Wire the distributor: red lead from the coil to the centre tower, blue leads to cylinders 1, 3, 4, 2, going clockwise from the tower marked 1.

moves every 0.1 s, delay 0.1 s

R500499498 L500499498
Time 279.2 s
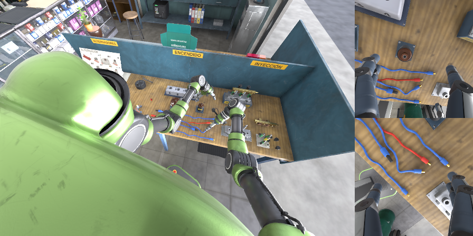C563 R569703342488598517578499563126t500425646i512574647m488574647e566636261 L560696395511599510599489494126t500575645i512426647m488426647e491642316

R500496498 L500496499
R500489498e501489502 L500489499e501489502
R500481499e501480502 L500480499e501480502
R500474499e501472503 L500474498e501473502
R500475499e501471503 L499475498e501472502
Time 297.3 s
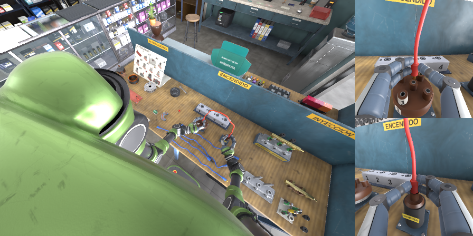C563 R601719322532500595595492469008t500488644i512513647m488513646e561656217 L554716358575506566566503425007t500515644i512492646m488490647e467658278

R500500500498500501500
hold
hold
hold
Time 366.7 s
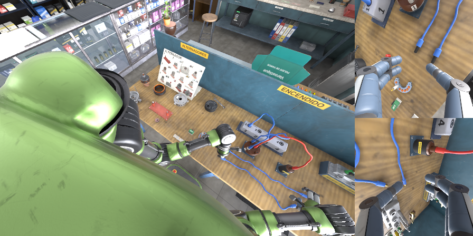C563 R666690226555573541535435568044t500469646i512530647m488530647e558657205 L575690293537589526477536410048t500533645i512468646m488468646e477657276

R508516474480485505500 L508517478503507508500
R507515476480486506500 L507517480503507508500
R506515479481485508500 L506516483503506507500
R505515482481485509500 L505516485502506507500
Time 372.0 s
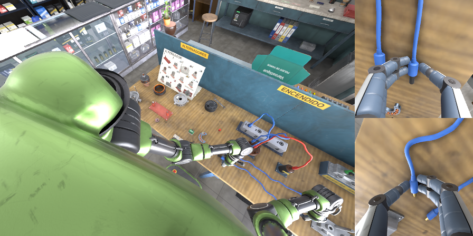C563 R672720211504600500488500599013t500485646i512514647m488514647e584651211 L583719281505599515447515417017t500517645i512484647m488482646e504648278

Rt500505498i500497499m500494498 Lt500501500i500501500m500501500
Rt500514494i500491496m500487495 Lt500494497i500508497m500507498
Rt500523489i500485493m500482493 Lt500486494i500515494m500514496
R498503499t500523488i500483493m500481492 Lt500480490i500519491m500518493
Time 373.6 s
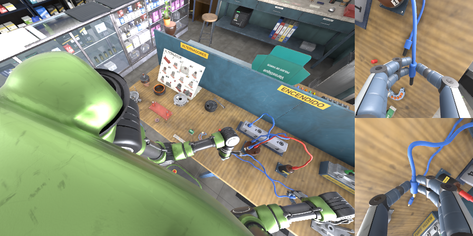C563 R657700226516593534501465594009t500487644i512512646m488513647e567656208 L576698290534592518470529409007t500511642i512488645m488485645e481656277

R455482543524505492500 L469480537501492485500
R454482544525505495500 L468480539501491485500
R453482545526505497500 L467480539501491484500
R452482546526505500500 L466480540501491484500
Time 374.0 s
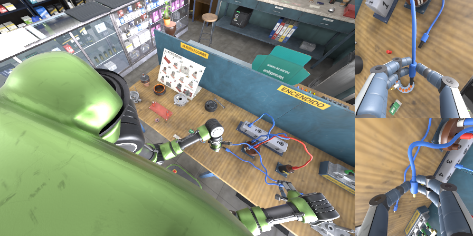C563 R644694240527579555502442582009t500487644i512512646m488513647e550658204 L568692302547586522483533407007t500511642i512488645m488485645e468657275

R452482547526505503500 L466480540501491484500
R453482547526505506500 L467480540501491484500
R453483546525504508500 L467480540501491483500
R454483546524503510500 L468480539500491483500
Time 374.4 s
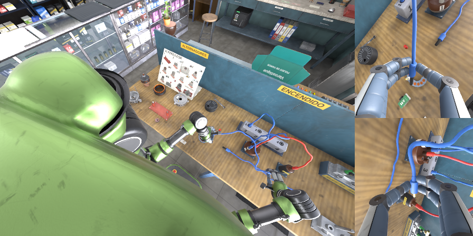C563 R630688256529561573508422562009t500487644i512512646m488513647e536656200 L558685316559576527498534406007t500511642i512488645m488485645e458657269

R454483546523502512500 L468480539501490483500
R455483546523502514500 L468481538501490484500
R456483545522501516500 L469481538501490484500
R456484544520500517500t500520491m500480491 L469482537501491484500
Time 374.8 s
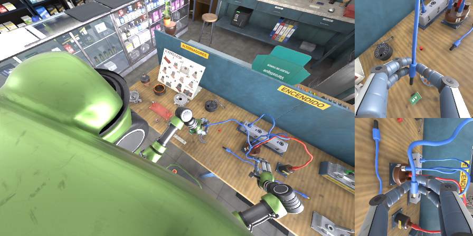C563 R616682272525544586521411540009t500487644i512512646m488513647e529655194 L549679329569564534515533407007t500511642i512488645m488485645e454656262

R457483544519499518500 L470481537501491484500
R457484543517499520500 L470482536501491484500
R458484543516498521500 L471482536500491485500
R459484543515497522500 L471483535500492485500
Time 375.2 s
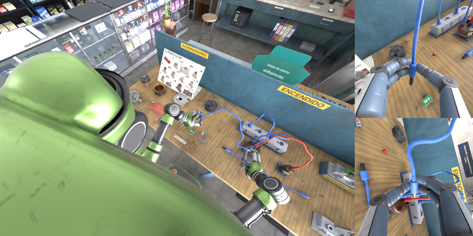C563 R602677287518530594538410521009t500487644i512512646m488513647e528654190 L540673341576551541529529409007t500511642i512488645m488485645e457656258

R460484542514496522500 L472483535501492485500
R461485542512496523500 L472483535501492485500
R461485541510496524500 L472482535501491486500
R461485541509495525500 L473483534500492486500
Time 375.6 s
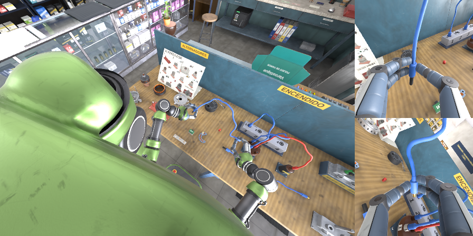C563 R590671301509519598559420510009t500487644i512512646m488513647e532654188 L531667353579539547541523412007t500511642i512488645m488485645e460656259

R462485540508495525500 L473483533500492486500
R462485539506494525500 L474484532500493487500
R463485539505494525500 L474483532501492487500
R464485538503494525500 L475484531501493487500
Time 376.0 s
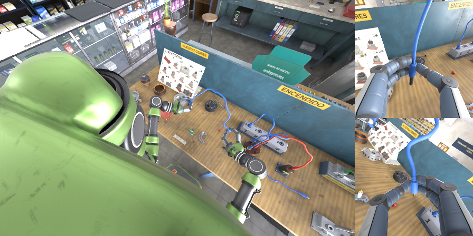C563 R577667314500512599578438507009t500487644i512512646m488513647e539656190 L523661364580527554551516416007t500511642i512488645m488485645e463657263

R464485538502494525500 L475484531501493487500
R464485537501494525500t500521489m500481492 L476484530500493488500
R465485537500494526500 L476484530500493489500
R465485536498493526500 L476484529500493489500
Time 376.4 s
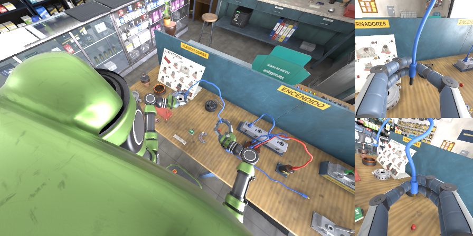C563 R566662326492508599592462511009t500487644i512512646m488513647e546657196 L515656374579516560559508420007t500511642i512488645m488485645e464657269

R467485534497493525500t500519491i500486494m500483493 L477485528501494489500
R470487530497494522500t500516493i500487495m500485494 L479487525501494490500
R476489524497495518500t500514494i500489496m500486495 L483489520501495492500
R484493515m500486494 L489492512
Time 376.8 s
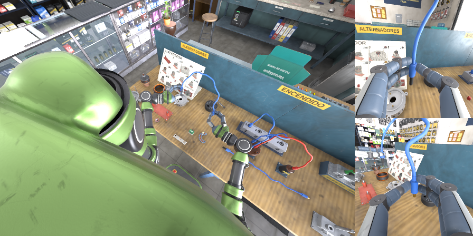C563 R556658338483507598598488518009t500487644i512512646m488513647e551658205 L508652384576507565565501424007t500511642i512488645m488485645e464658275

R492495507499498506500
L498498501500499499500
L500499499
hold
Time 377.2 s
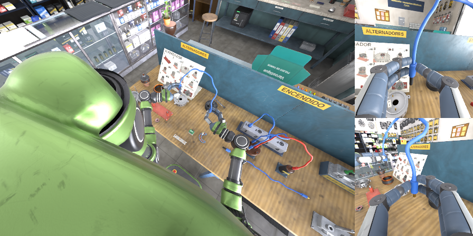C563 R553656341480507598598495520009t500487644i512513646m488513647e552657208 L506650386575504566567499425007t500511642i512488645m488485645e464657277

hold
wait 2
R502500498 L501499497
hold
hold
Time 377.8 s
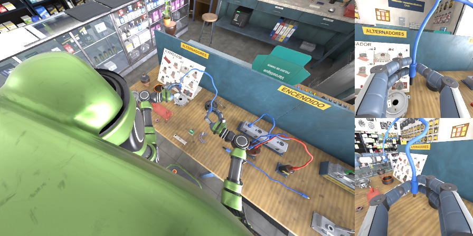C563 R553656341480507598598495520009t500487644i512513646m488513647e552657208 L506650386574504567567499426007t500511642i512488645m488485645e464657277

hold
hold
hold
B500496500
B500489500
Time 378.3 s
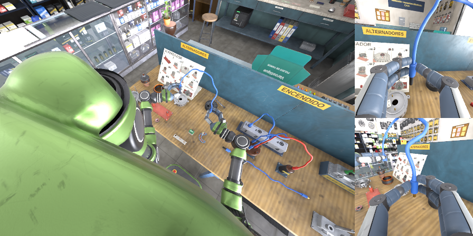C563 R554657341480507598598495520009t500487644i512513646m488513647e552657209 L507650386574504567567499426007t500511642i512488645m488485645e464657277

B500480500
B500471500
B500462500
B500454500
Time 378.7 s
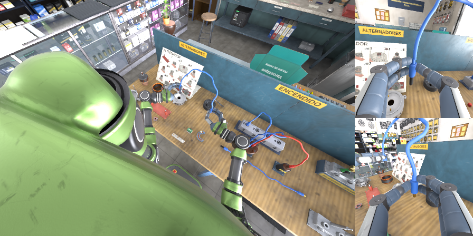C563 R555657340480507598598495520009t500487644i512513646m488513647e554657207 L508651385574504567567499425007t500511642i512488645m488485645e465657275

B499448500
B499442500
B499437500
B500433500
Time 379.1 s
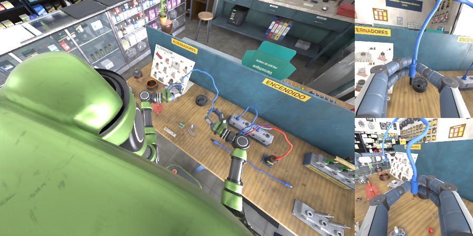C563 R554657340480507598598495520009t500487644i512513646m488513647e552657208 L507650386574504567567499425007t500511642i512488645m488485645e464657276

R501499498 B500430500
B500428500
B499426500
B499426500
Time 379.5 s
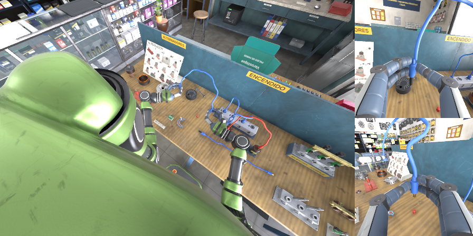C563 R554657340480507598598495520009t500487644i512513646m488513647e552657208 L507650386574504567567499426007t500511642i512488645m488485645e464657276

B499427500
B500430500
B500434500
B500438500
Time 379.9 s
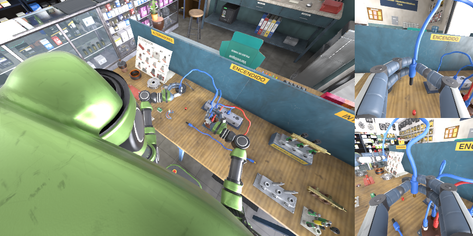C563 R553656341480507598598495520009t500487644i512513646m488513647e552657209 L506650386574504567567499426007t500511642i512488645m488485645e463658277

B500443500
B500449500
B500456500
B499464500
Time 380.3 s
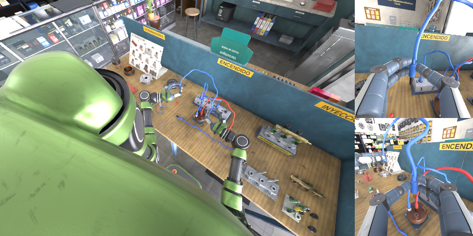C563 R553656341480507598598496520009t500487644i512513646m488513647e551657209 L506650386574504567567499426007t500511642i512488645m488485645e463657277

B499472500
B500481500
L497500501 B500489500
hold
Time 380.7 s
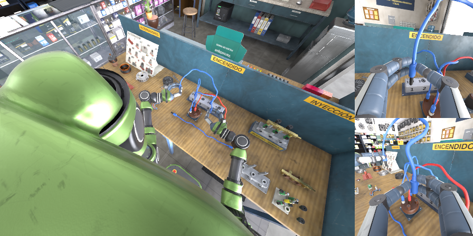C563 R553656341480507598598496520009t500487644i512513646m488513647e551657210 L506650386574504567567500426007t500511642i512488645m488485645e463658278

hold
hold
hold
hold
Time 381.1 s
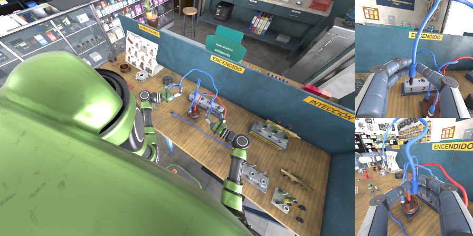C563 R554656340480507598598495520009t500487644i512513646m488513647e552657208 L507650386574504567567499426007t500511642i512488645m488485645e464657276

hold
hold
hold
hold
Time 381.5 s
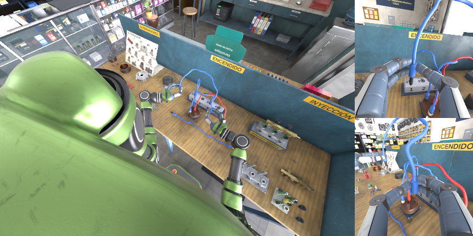C563 R553656341480507598598495520009t500487644i512513646m488513647e552657209 L507650386574504567567499426007t500511642i512488645m488485645e463657277

hold
R500504499e500505500 L500504499e500505500
R500512498e500513500 L500512498e500513500
R500523498e500521500 L500522498e500521500
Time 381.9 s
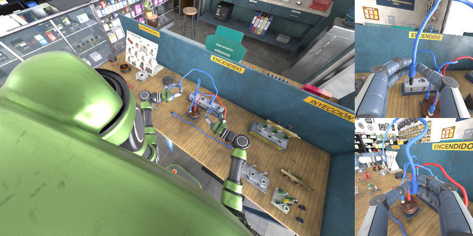C563 R554656341480507598598495520009t500487644i512513646m488513647e552657208 L507650386574504567567499426007t500511642i512488645m488485645e464657277

R500530499e500526500 L500529498e500526500
R500532499e500528500 L500531499e500528500
R500530499e500528501 L500530499e500528500
R500523499e500528501 L500524499e500528501
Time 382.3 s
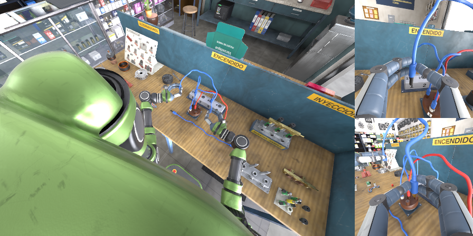C563 R554658341480507598598495520009t500487644i512513646m488513647e552657208 L507651386574504567567499426007t500511642i512488645m488485645e464657276

R500514498e500521501 Le500521501
L500506498
hold
hold
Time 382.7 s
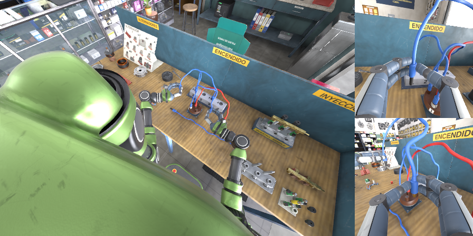C563 R554656340480507598598495520009t500487644i512513646m488513647e552657208 L507650386574504567567499426007t500511642i512488645m488485645e464657277

R500500499
hold
hold
R499512499501501500500 L500511500500502500500
R498525500502501500500 L500524500500505500500
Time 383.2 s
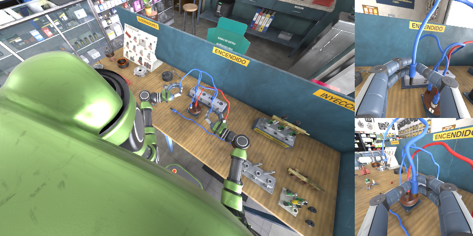C563 R554657341480507598598495520009t500487644i512513646m488513647e552657209 L507650386574504567567499426007t500511642i512488645m488485645e464657276

R496539503503502499500 L500538500500508499500
R496545508504503499500 L501545500500509499500
R494543518504503499500 L501542500500508499500
R493535527503502499500 L500534500500507500500
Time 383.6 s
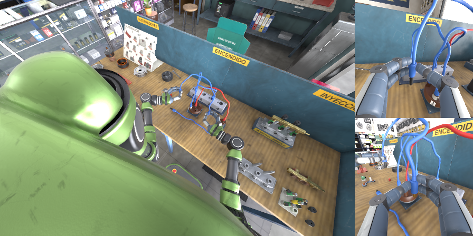C563 R553668342483504598598494518009t500487644i512513646m488513647e552657209 L507662386580504561561499420007t500511642i512488645m488485645e463657280

R492523537502501499500 L500521499
R491514544501501499500t500517492i500487494m500484493 L500512499
R491507548t500519491i500485493m500482492 L500505499
R491504550t500521489i500483492m500481491
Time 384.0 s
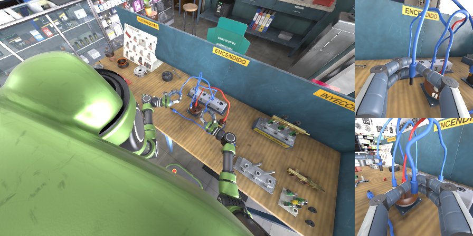C563 R550676354484501599598493516009t500487644i512513646m488513647e554656218 L507670386582504557557499418007t500511642i512488645m488485645e463657284

R492505547
R492506542t500521490
R494507533499501500500
R495506523
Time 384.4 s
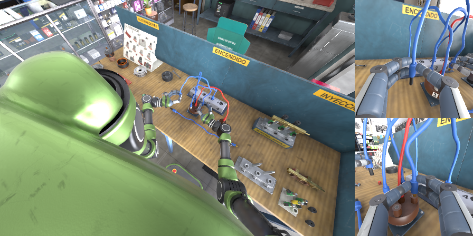C563 R548678370484501599598492516009t500487644i512512646m488513647e557652234 L507670386582504557557499418007t500511642i512488645m488485645e463657284

R497504513t500515493i500488495m500485494
Rt500514494i500489495m500486494
hold
hold
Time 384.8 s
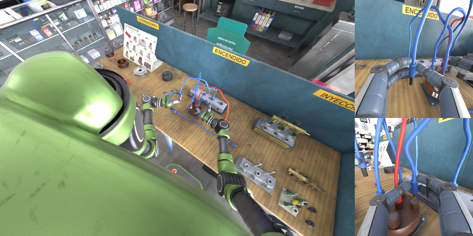C563 R547680374485502599599492515009t500487644i512513646m488513647e558649241 L507670386582504557557499418007t500511642i512488645m488485645e463657284

hold
R500500499498500499500
R500501498497500499500
R500503498496500499500
R500503497495500499500
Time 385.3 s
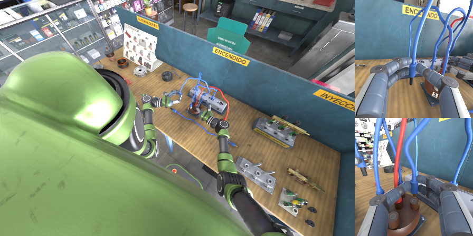C563 R547680375485504599599492515009t500487644i512513646m488513647e557649241 L507670386582504557557499418007t500511642i512488645m488485645e463657284

R500504498495500499500
R500504498
R500505498
R500505498
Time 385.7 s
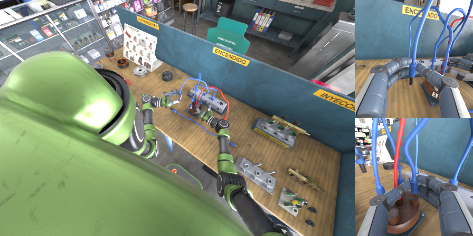C563 R547682374485509599598492515009t500487644i512513646m488513647e557650241 L507670386582504557557499418007t500511642i512488645m488485645e463657284

R500506499
R500507499
R500507499
R500507498
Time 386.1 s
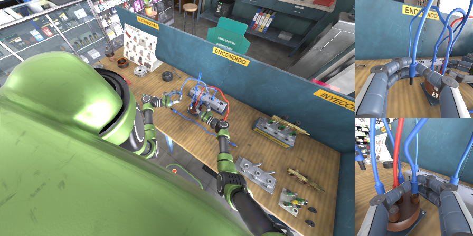C563 R547684374485509599598492515009t500487644i512513646m488513647e558649241 L507670386582504557557499418007t500511642i512488645m488485645e463657284

R500509498t500517492i500487494m500484493
R500509499t500519491i500485494m500482492
R500510499t500521490i500483493m500481491
R500511498 L500500499500501500500
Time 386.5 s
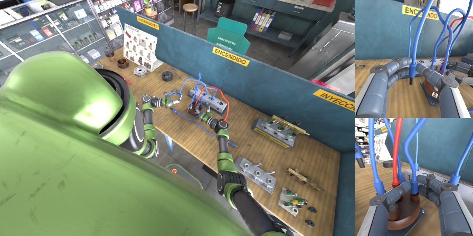C563 R547685375485508599598492515009t500487644i512513646m488513647e558649243 L507670386582504557557499418007t500511642i512488645m488485645e463657284

R500513498
R500514498
R500514498
R500516498
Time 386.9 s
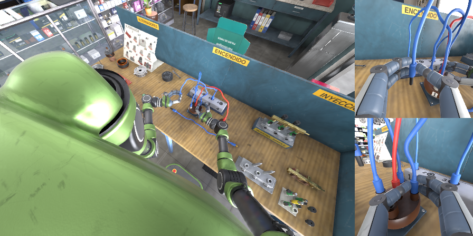C563 R547686375485508599598492515009t500487644i512513646m488513647e558648244 L507670387583504556556499417007t500511642i512488645m488485645e463657285

R500518498498500500500
R500500500499500500500
R500500499498500500500
hold
